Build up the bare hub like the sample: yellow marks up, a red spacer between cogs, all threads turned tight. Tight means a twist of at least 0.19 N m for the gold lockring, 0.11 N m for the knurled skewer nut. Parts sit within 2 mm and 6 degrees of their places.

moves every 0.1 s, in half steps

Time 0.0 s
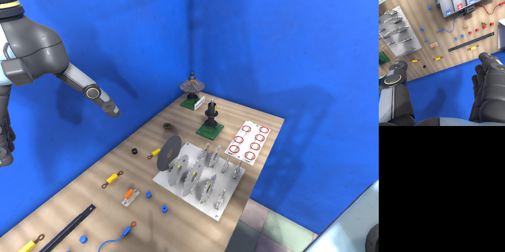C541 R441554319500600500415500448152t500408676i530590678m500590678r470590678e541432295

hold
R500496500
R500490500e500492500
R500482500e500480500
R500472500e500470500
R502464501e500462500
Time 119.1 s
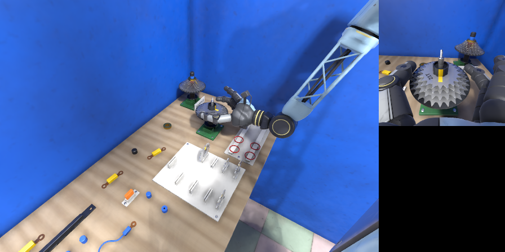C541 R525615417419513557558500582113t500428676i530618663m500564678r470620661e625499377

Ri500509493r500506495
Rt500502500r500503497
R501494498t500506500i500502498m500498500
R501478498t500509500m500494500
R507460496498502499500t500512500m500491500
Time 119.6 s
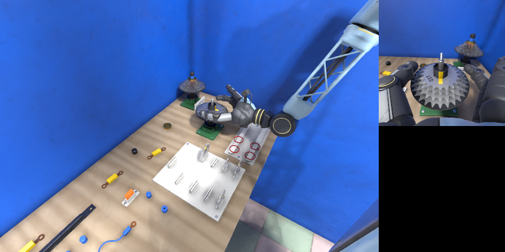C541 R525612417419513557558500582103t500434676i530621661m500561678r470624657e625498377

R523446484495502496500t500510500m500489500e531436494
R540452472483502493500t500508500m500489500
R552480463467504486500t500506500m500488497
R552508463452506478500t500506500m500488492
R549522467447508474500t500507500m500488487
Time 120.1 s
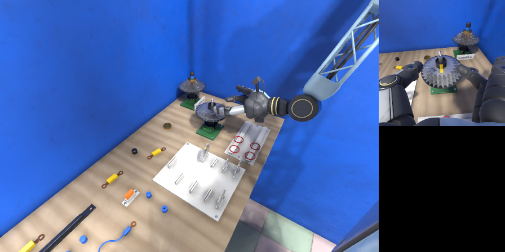C541 R536607409425537554562514577074t500445676i530619662m500542673r470624657e631477376

R544526469446512472500t500508499m500495493
R543528469446516470500t500510494m500496493
R542528471447518468500t500511488m500497494
R542530471447520468500t500511485
R542530471449522466500t500507495i500505496m500497498r500499501
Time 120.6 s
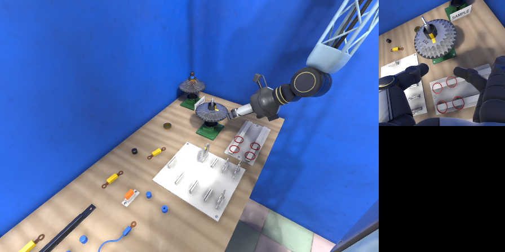C541 R548615400446575538578528556051t500461664i530619662m500535662r470624657e620454378

R542530471452524465500t500497502i500506495m500500499r500501500
R541530473453526461500t500499500m500501500
R539532474457528460500t500502496m500501500
R538532476460528459500t500499500
R538534476464528460500t500501496
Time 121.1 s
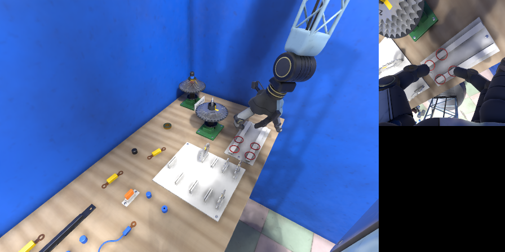C541 R559624392480597514595516525051t500461663i530625657m500535662r470623658e592443382

R538534478468526461500t500500499e348504507
R534540477476520468500t500501497
R531544480485514479500t500501498
R523542486493506488500
R512536493
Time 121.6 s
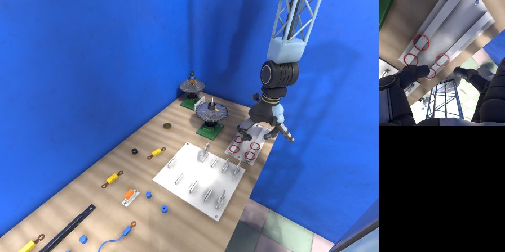C541 R567634387499600500599501511049t500462659i530625657m500535662r470623658e569448384

R502520499
hold
R500500500
hold
R500502500
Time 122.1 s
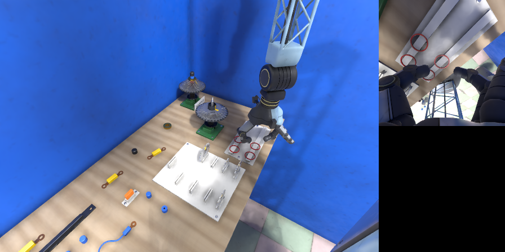C541 R567636387500600500599500511049t500463659i530625657m500535662r470623658e567451384

R500510500
R502522501
R502532501
R504536501
R501530502
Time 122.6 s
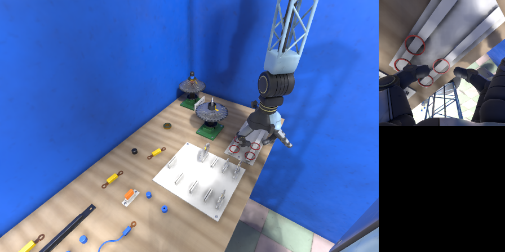C541 R567642387500600500599500511049t500463659i530625657m500535662r470623658e567457386

R500522500
R500512500
hold
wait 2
Rt500503499m500497498
Rt500504499m500495498
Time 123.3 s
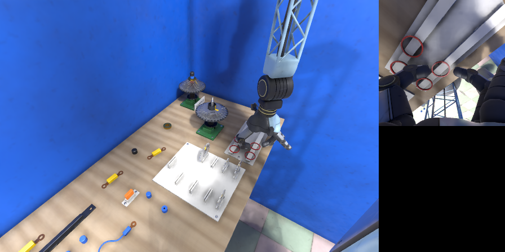C541 R567645387500600500599500511047t500464658i530625657m500534661r470623658e567460386

R500498500t500504499
Rm500496500
Rt500502500m500495500
Rt500505500m500495500
Rt500506500m500495500
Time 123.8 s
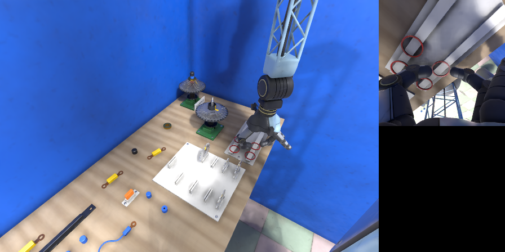C541 R568644387500600500599500511035t500469658i530625657m500527660r470623658e567460386

Rm500495500
Rt500499500m500499500
Rt500500499i500498502m500496498r500499500
Rt500501499i500494505m500495498r500495504
Rt500503499i500491508m500495498r500493506
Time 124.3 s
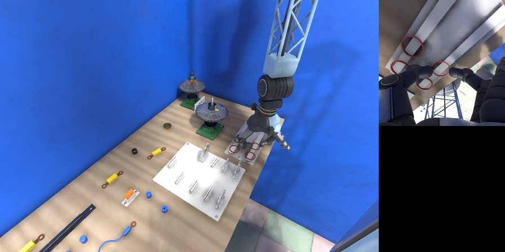C541 R568644387500600500599500511032t500469658i530621660m500525659r470617664e567460386

Ri500492507r500495504
Rt500504499i500492506r500497502
Rr500497502
Rr500497502
Ri500501499r500495503
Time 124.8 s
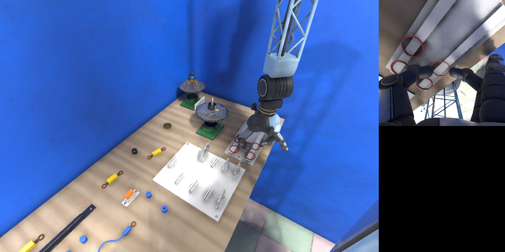C541 R567644387500600500599500511032t500470658i530607671m500525659r470611668e567460386

hold
Rr500496503
Ri500504497r500496502
hold
R500492500r500500499
R500472500r500498501
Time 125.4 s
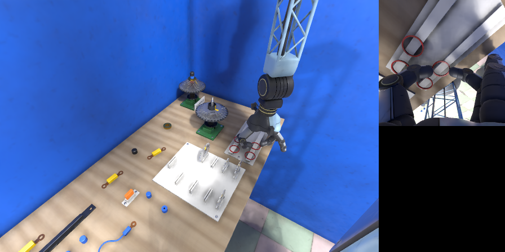C541 R567643387500600500599500511032t500470658i530606672m500525660r470605671e567459386

R500444500r500495502
R500416500500498500500
R500396500500494500500
R500382500498486499500
R498376499498480499500
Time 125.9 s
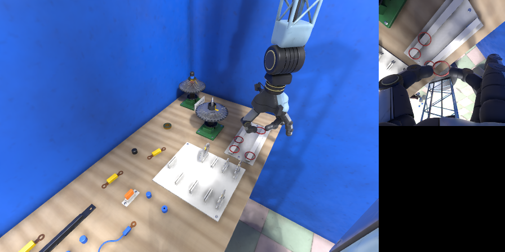C541 R567619387500600500598500518032t500470658i530606672m500525660r470599674e568437380

R498372501498472499500
R500372500498466499500
R502372501498464499500
R500372500498466499500
R498372501498464501500e539392424
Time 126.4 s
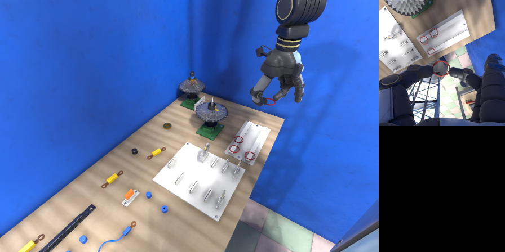C541 R567585387500600501589499545032t500470658i530606672m500525660r470599674e570406364

R488378507498464501500e541402424
R470388523498464499500e529420429
R444412540498464499500e506450452
R416448559498464499500e486486485
R398478570498464499500
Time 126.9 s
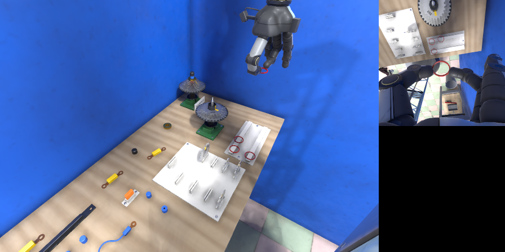C541 R554563396500600500570500571032t500470658i530606672m500525660r470599674e574389350

R393496573500464500500
R393502573499466502500
R394508569499466502500
R404528565500464500500e468558545
R420562553502464501500
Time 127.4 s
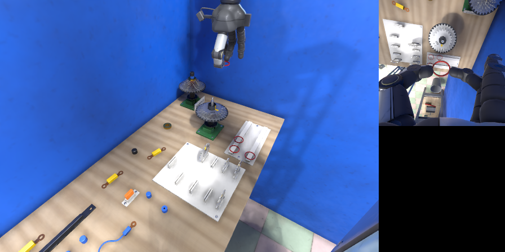C541 R528567414501600499544500590032t500470658i530606672m500525660r470599674e564400359

R446594536502468501500
R475614515501472502500
R494622505501476502500
R502620499502484501500
R502606499502492501500e479580537
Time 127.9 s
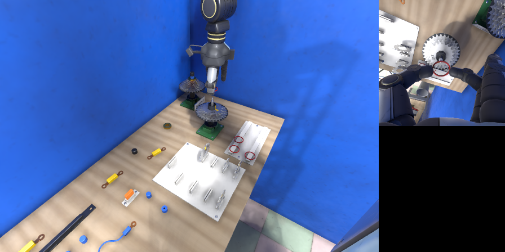C541 R523596418501600499525501597032t500470658i530606672m500525660r470599674e557423373

R501590498e483568528
R503568497e486554521
R502550499502500501500e486538513
R501530498e491524508
R501514498
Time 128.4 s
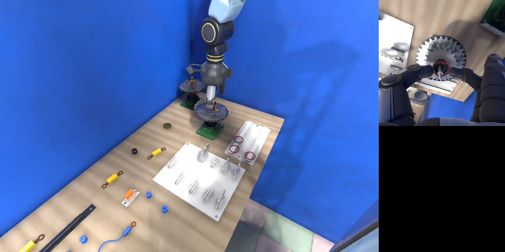C541 R522610417500600499524501597032t500470658i530606672m500525660r470599674e554437378

hold
hold
hold
R501502498
R503502497502500499500
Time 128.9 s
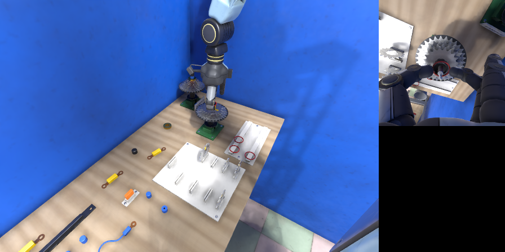C541 R523610417500600500524500597032t500470658i530606672m500525660r470599674e554437378

R504502495504500499500
R501502496
R501502498
R499502502
hold
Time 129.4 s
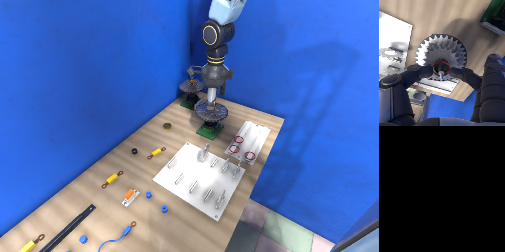C541 R523611417500600502524498597032t500470658i530606672m500525660r470599674e552436378

hold
R500500500
R502502501
hold
R501502498
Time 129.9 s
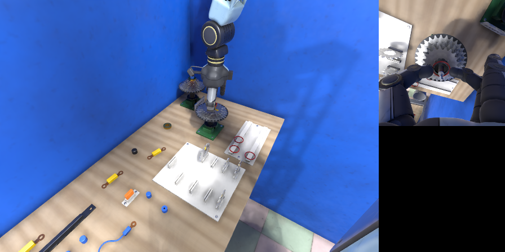C541 R523611417500600502524498597032t500470658i530606672m500525660r470599674e552437378

R499504498
R498508499
R500510500
R500512500
R501512498
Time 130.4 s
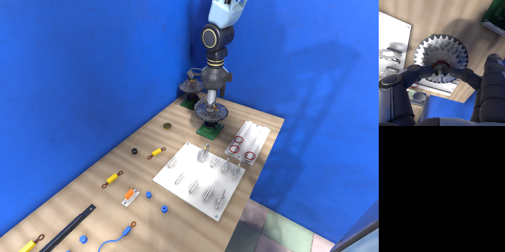C541 R523613417500600502524498597032t500470658i530606672m500525660r470599674e551438378

R501512498
R500510500
hold
hold
hold
Rt500502499i500503498m500497500
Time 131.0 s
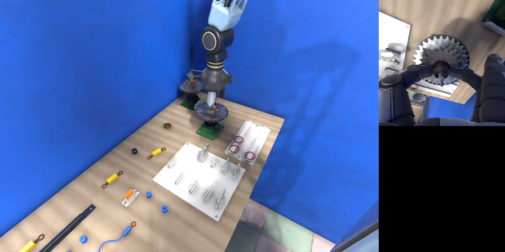C541 R523615417500600502524498597032t500470658i530606672m500526660r470599674e551440379

Rt500501500i500501500m500499500
Rt500499500m500501500
hold
Rt500498500i500499500m500501500
Rt500498500i500498502m500502500
Rt500497500m500503500r500502499
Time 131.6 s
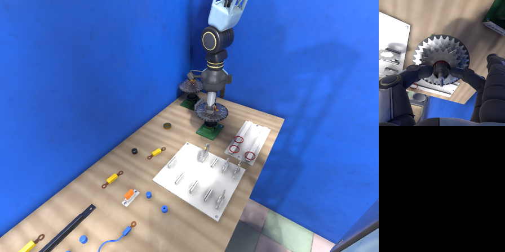C541 R523615417500600502524498597035t500469658i530605672m500527660r470599674e551440379

Ri500501500m500503500r500505498
Rt500499500i500512492r500513493
Ri500516488r500518489
Ri500513490m500501500r500516489
Ri500505496r500512491
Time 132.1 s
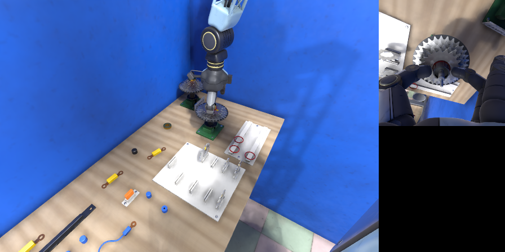C541 R523615417500600502524498597040t500467658i530616664m500530660r470619662e551440379

Ri500505496r500507494
Ri500505496
Rr500502498
R500492500t500498500i500505495m500503500
R501474498t500494503i500504496m500506503r500501499
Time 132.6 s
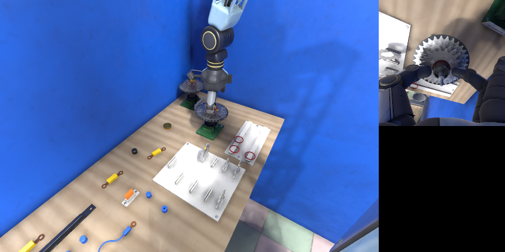C541 R523614417500600502524498597042t500466658i530621660m500532660r470624658e551440379

R500448494500496500500t500491508i500504496m500509508
R498426485500488500500t500489513m500509512
R498422472500474500500t500489515m500506512
R497438460502456501500t500490511m500511510
R498458451501442502500t500490506m500512506
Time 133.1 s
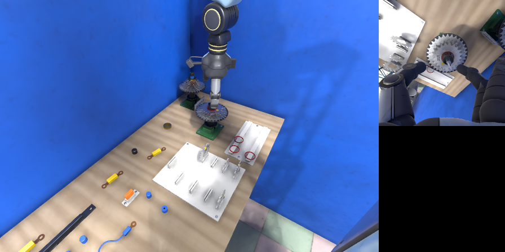C541 R523598410499600503501497600073t500450675i530621660m500547677r470624657e553424373

R496474451501434502500t500490502m500512503e528468490
R500486452502434501500e523478492
R497494453502434501500m500504500e512484493
R496498451502434501500t500498499
R496498451504436501500i500505496
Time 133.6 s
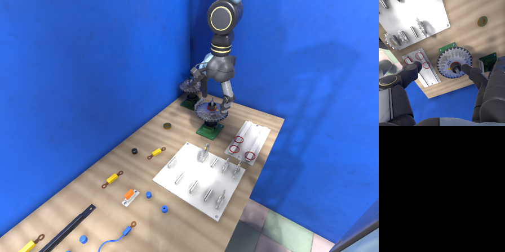C541 R522595398496600505444494582091t500441676i530621660m500556678r470624657e557418370

R498498449504436501500
R498500449504436501500
R498502451504438501500i500501499
R498500456504442499500
R497500460506446500500
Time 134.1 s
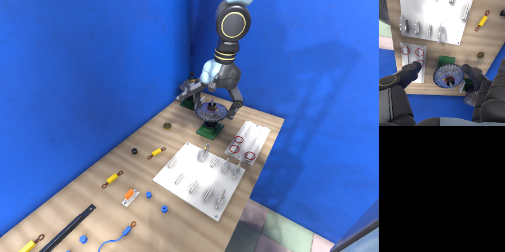C541 R521595386492600506409491540092t500441676i530625657m500557678r470624657e548414365

R498502464504454499500
R498504466504460499500e407498460
R500504473504464499500e415502463
R498508470506458500500e415508462
R494514463507448498500e419518464
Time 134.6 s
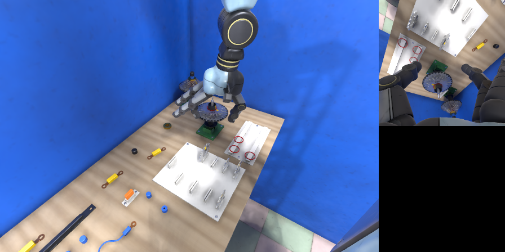C541 R521596377489599507401489501092t500441676i530625657m500557678r470624657e525413355

R495522461509440497500e416528465
R494530465509436497500e415538469
R494538471511434499500e406554466
R491544481511434499500e399568462
R491548489511436497500
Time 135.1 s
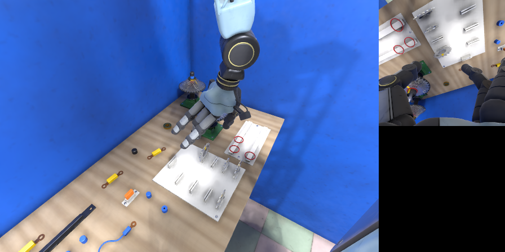C541 R518605370486599509416493446092t500441676i530625657m500557678r470624657e502424347

R491552495511436497500
R493560502511442497500
R492566506509456498500
R490562505507472498500
R493548504504488499500
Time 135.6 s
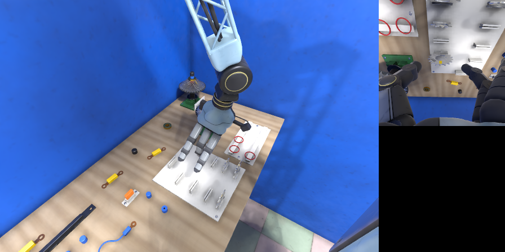C541 R516621371485598510445500417092t500441676i530625657m500557678r470624657e485446341

R495530503
hold
hold
hold
hold
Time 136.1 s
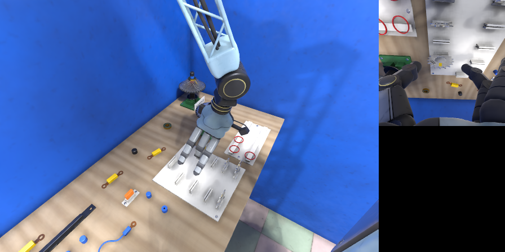C541 R516623371484598511444500417092t500441676i530625657m500557678r470624657e484451341

R499516502
R496532505
R494544507
R492544506
R493538502
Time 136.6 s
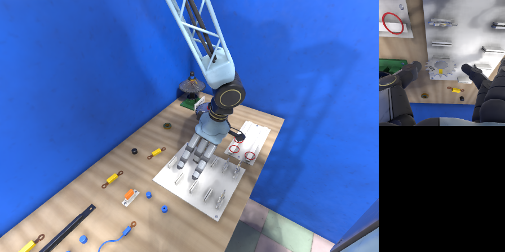C541 R514632372484598510444500417092t500441676i530625657m500557678r470624657e483458342

R495526503
R498514501
hold
R500500500
hold
Rt500501500m500498500
Rt500505500m500495500
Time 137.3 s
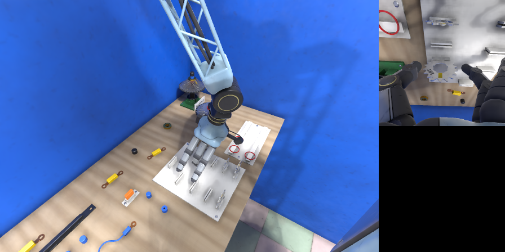C541 R514635372484598511444500417092t500441676i530625657m500556678r470624657e482462342

Rt500508500m500491500
Rt500511498m500489497
Rt500511494m500489492
Rt500507496m500495497
Rt500501501i500499501m500495501r500499500
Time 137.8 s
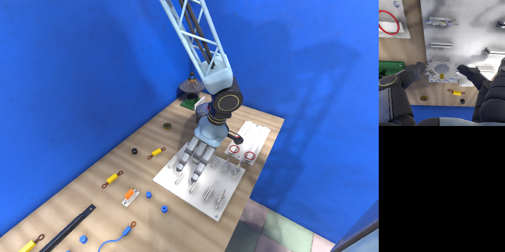C541 R514635372484598511444500417074t500450672i530625657m500547673r470624657e482462342

Rt500503503i500496503m500490503r500495504
Rt500506503i500493506m500484501r500493506
Ri500493506m500487499r500492506
Rt500511500i500492506m500487495r500492506
Ri500492506r500492506
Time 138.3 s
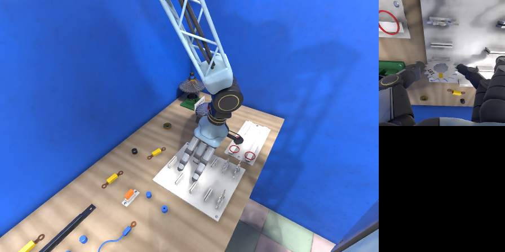C541 R514635372484598511444500417072t500449676i530617663m500544676r470615664e482462342

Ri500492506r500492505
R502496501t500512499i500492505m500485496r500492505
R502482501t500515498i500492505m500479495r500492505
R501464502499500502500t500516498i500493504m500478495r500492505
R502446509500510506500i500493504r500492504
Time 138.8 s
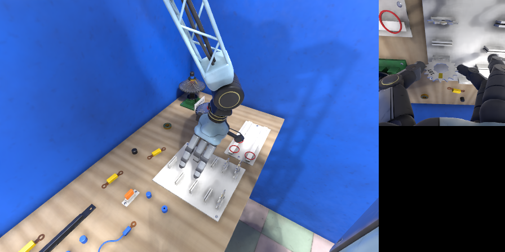C541 R514631373484598511444500417072t500450676i530605671m500545674r470604672e483458342

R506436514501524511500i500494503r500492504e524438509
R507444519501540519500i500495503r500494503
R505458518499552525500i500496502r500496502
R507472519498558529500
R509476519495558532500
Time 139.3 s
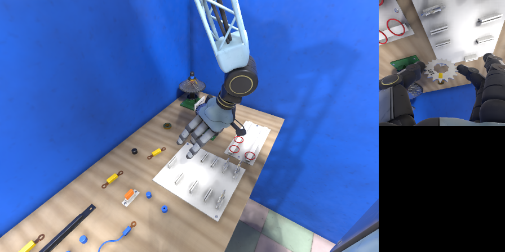C541 R515619377473594519419488442072t500450676i530598675m500545674r470595676e493446349

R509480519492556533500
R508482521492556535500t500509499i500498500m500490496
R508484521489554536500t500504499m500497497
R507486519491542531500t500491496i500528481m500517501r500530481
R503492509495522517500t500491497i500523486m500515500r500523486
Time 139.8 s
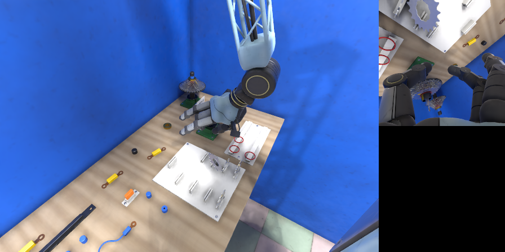C541 R517614383458586529409460487038t500464673i530601673m500526668r470601673e514444365

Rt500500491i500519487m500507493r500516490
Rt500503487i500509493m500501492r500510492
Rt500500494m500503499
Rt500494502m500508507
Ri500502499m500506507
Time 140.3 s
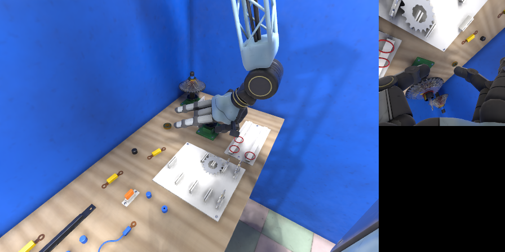C541 R517614383456585529410457489054t500461663i530624658m500538666r470624657e515444366

Rt500496504m500503504
R501504496501498498500t500501498m500496495
R507516490501490490500t500507491m500492491
R510528480502478480500t500510491m500490492
R509534476503462470500t500511493m500490495
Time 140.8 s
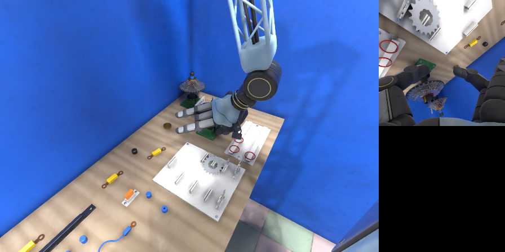C541 R518617381460588527409464482047t500463661i530623658m500534662r470625657e511446364

R511534476501452463500t500507497m500490499
R513534479499448460500m500494499
R513534477497446460500t500502500m500495500
R511536476492444462500t500503501
R511536476490444464500t500504501
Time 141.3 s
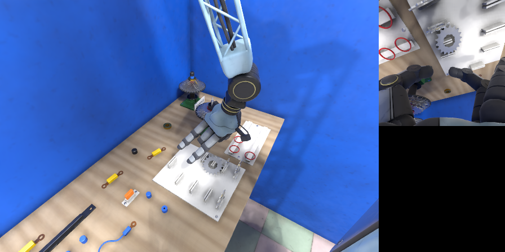C541 R521626374482598511420492441030t500471657i530623659m500524660r470625657e495451353

R511538478487446467500t500503500m500498499
R511538478488452471500t500500501m500499500
R509536484492470483500t500502500
R505528489496488493500t500502499i500501499m500496498r500499501
R504516495t500501500m500501500r500499500
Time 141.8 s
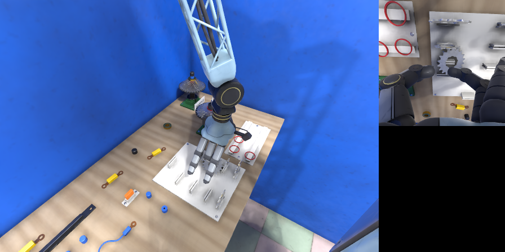C541 R524636369499600500443500418025t500474658i530623659m500522660r470625657e491457351

Rt500501500i500502498m500501500
R500500500500500500500t500501500m500502501r500501499
Ri500503497r500503497
Rt500501500r500503497
Rr500505496
